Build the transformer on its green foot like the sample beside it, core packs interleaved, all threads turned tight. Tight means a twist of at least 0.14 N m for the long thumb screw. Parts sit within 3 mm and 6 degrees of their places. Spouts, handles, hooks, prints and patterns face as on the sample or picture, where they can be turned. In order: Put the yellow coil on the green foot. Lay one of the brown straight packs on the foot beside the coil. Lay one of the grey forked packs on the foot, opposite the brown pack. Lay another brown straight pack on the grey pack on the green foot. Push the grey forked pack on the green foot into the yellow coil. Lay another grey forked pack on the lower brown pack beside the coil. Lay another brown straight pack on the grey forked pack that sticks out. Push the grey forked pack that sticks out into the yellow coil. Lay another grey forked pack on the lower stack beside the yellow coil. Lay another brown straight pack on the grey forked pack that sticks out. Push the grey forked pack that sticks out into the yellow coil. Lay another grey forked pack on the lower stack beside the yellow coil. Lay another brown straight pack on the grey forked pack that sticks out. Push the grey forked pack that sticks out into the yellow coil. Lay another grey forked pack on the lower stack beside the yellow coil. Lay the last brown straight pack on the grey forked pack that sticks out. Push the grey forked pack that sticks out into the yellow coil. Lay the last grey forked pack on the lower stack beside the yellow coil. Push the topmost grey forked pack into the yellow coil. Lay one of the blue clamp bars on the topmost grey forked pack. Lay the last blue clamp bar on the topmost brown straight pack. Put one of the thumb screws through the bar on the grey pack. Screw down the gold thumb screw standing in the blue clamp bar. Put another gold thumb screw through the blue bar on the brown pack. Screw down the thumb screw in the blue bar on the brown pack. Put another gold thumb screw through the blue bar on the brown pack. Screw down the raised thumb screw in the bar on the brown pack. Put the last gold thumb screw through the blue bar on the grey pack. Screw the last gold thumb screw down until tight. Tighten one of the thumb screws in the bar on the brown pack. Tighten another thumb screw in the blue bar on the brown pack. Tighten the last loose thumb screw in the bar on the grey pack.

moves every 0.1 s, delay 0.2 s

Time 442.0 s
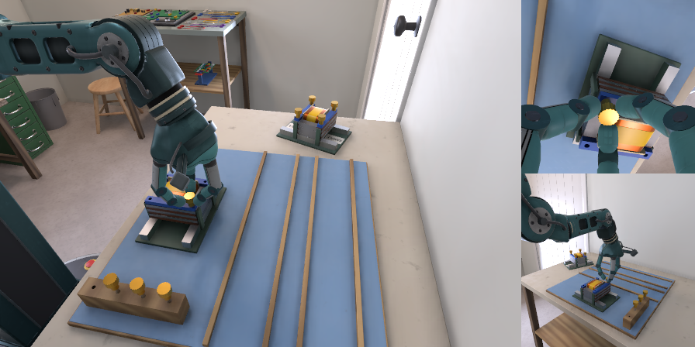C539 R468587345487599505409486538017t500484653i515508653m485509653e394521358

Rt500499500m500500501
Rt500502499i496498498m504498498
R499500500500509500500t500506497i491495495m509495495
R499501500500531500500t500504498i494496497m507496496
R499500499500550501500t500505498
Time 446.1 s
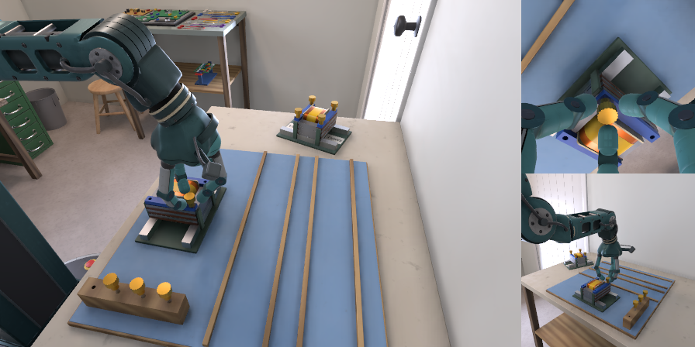C539 R468587345486599500401486498026t500479653i518511652m481511652e394521357

R504487494500490500500
R505489489500476500500t500499500
R504493485500465500500
R503495484500459500500
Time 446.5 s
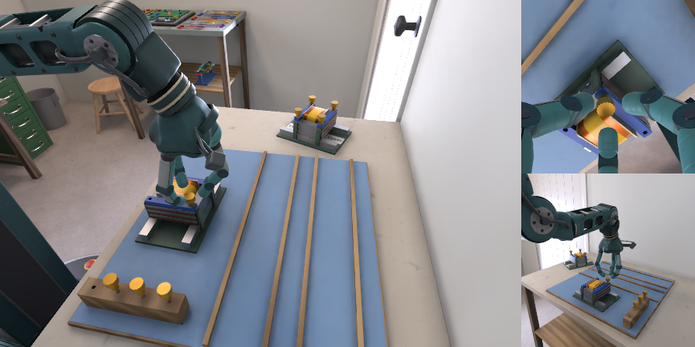C539 R469583343486599499402486488030t500477653i520512652m479512652e394521356

R501497485499456500500
R500497485499455499500
R500498485499455499500
R501499485499455499500
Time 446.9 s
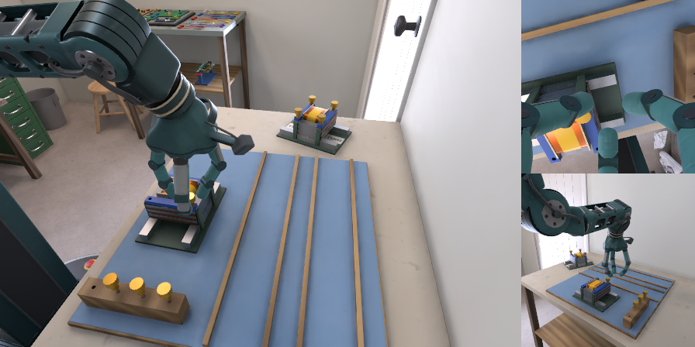C539 R469581337489599490425486436031t500476653i520512652m479512652e399518351

R502499485499455499500
R502499485499455499500
R501499485498455499500
R500499485498455499500
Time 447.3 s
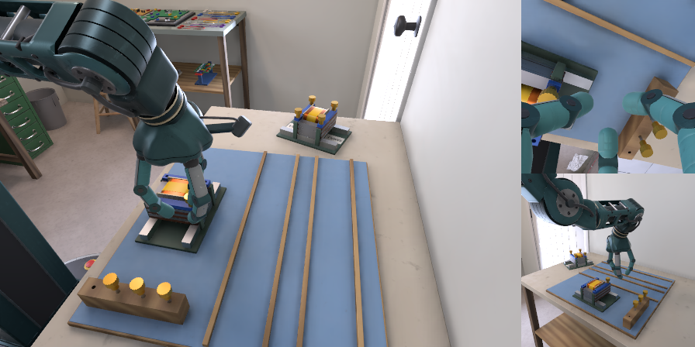C539 R470581330499599485477485404031t500476653i520512652m479512653e404513346

R498500486498456499500
R497500487497456500500
R495500487497455501500
R495499487497455501500
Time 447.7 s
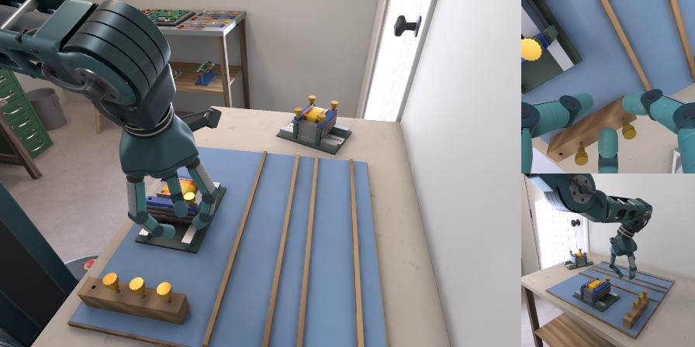C539 R470581324510598486539483409031t500476653i520512652m479512653e410507341

R494500488498455501500
R493501488498455501500
R492501488497456501500
R492501489497456501500
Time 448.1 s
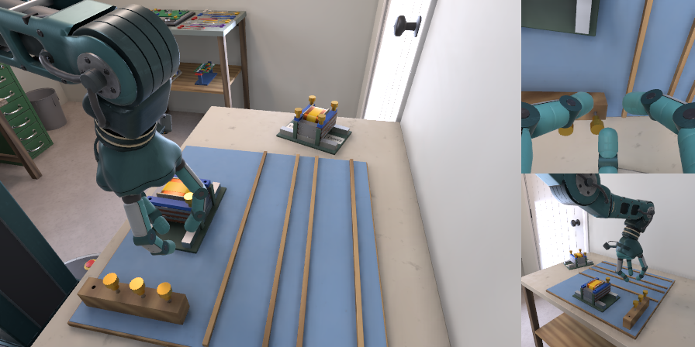C539 R467580319517598491585481452031t500476653i520512652m479512653e413503340

R491502490497455502500
R491501490498455502500
R489502490498455502500
R488502490498456502500
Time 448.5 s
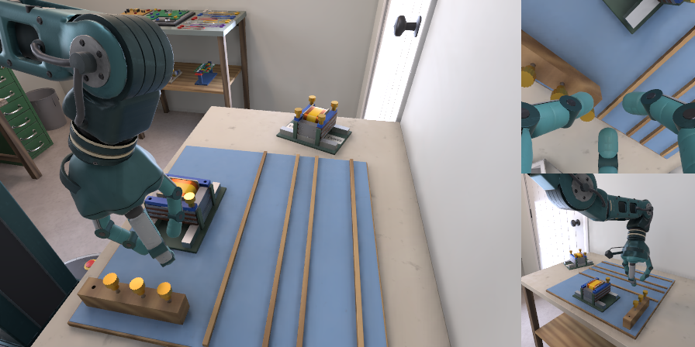C539 R464581315519598498598481504031t500476653i520512652m479512653e411506341

R486503491498455502500
R485503493499455502500
R483504494499456503500
R482504494500456503500
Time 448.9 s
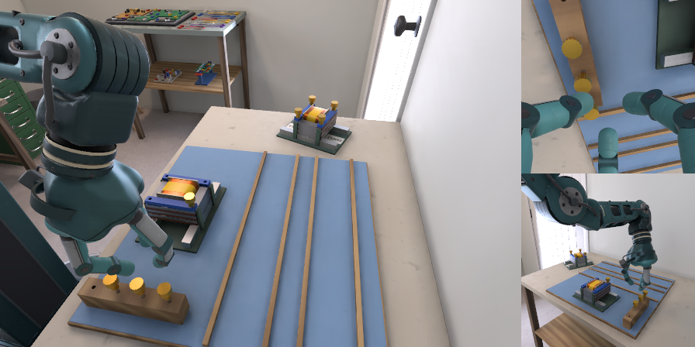C539 R459582311514599508571485569031t500476653i520512652m479512653e404512343

R482505495500456502500
R483506496500456501500
R483508497500464501500
R485509499500474501500
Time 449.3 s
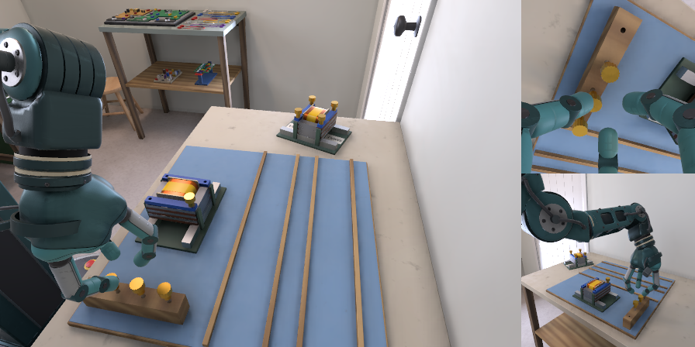C539 R452583309504599513525486596031t500476653i520512652m479512653e394519346

R490507501500486500500
R496503501500494500500
hold
R500500500
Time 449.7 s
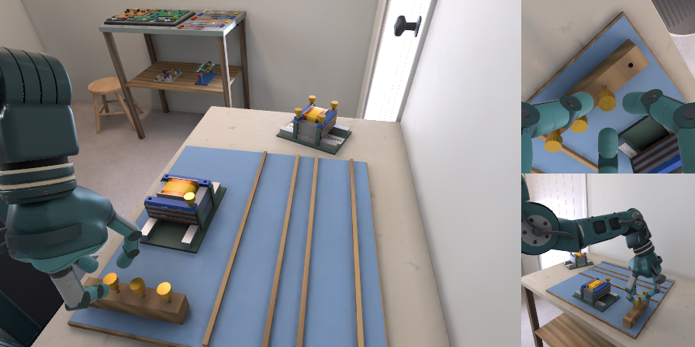C539 R446587308498599514485486598031t500476653i520512652m479512653e386523348

hold
R499503500
R499507501
R500510501
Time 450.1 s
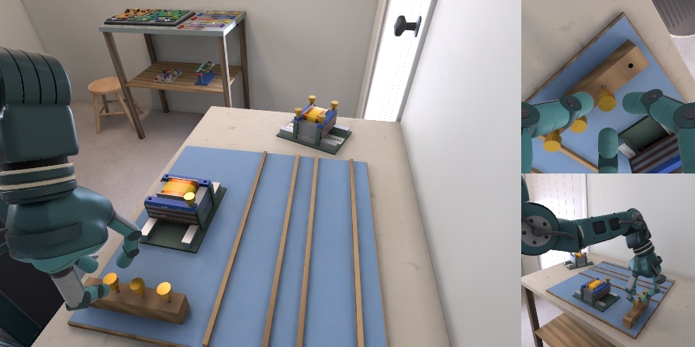C539 R446587308498599514485486598031t500476653i520512652m479512653e386524348

R500510500t500501500m501500500
R501507499t500505500i496498500m505497500
R500505500m509495500
R500503500t500505500i496498500m505497500
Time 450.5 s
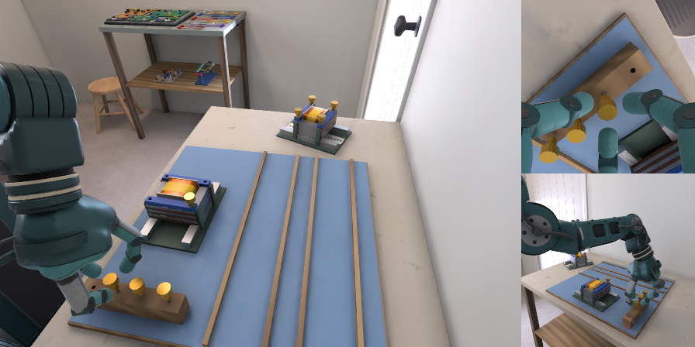C539 R446590308498599514485486598031t500476653i520512652m479512653e386523348

Rt500505500i496497500m505497500
R500501500t500505500i496498500
Rt500502500i498499500m501499500
Rt500505497i493496496m508495495
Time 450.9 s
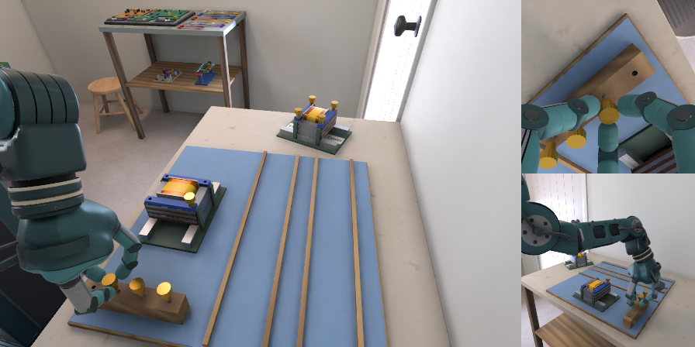C539 R446592308498599514485486598017t500483653i516509653m486508653e386523348

Rt500510494i486492492m515491491
Rt500512494i484491491m516491490
Rt500513493i483490490m517490489
Rt500515492i480489487m520488487
